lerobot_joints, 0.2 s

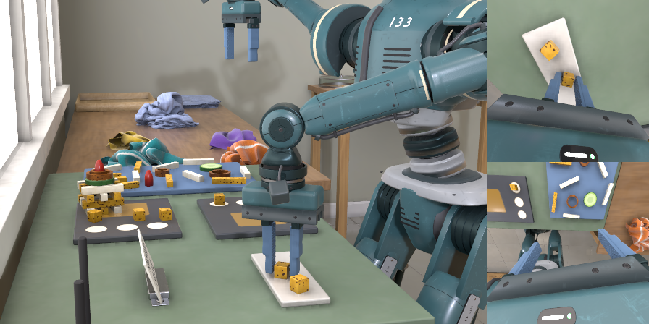R joints 0 115 29 128 -53 96 -134, 285 -304 304, 0 0 -100, 0 -100 0, 110. L joints 91 48 -110 83 -87 72 -101, 517 298 28, -1 0 -100, 69 -73 -1, 26. Torso joints 416. Base. Camera 999 1126 382, -44 -87 -20, -89 45 0
{"right_j1.pos": 0.4, "right_j2.pos": 114.7, "right_j3.pos": 29.1, "right_j4.pos": 127.5, "right_j5.pos": -52.6, "right_j6.pos": 95.8, "right_j7.pos": -134.0, "right_grip.pos": 100, "left_j1.pos": 91.4, "left_j2.pos": 47.5, "left_j3.pos": -109.6, "left_j4.pos": 83.3, "left_j5.pos": -86.8, "left_j6.pos": 72.0, "left_j7.pos": -101.4, "left_grip.pos": 24, "t1.pos": 415.7, "forward.pos": 0.0, "left.pos": 0.0, "turn_left.pos": 0.0}

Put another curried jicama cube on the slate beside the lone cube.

{"right_j1.pos": 0.4, "right_j2.pos": 114.7, "right_j3.pos": 29.1, "right_j4.pos": 127.5, "right_j5.pos": -52.6, "right_j6.pos": 95.8, "right_j7.pos": -134.0, "right_grip.pos": 100, "left_j1.pos": 91.4, "left_j2.pos": 47.5, "left_j3.pos": -109.6, "left_j4.pos": 83.3, "left_j5.pos": -86.8, "left_j6.pos": 72.0, "left_j7.pos": -101.4, "left_grip.pos": 22, "t1.pos": 415.7, "forward.pos": -0.1, "left.pos": 0.2, "turn_left.pos": 0.0}
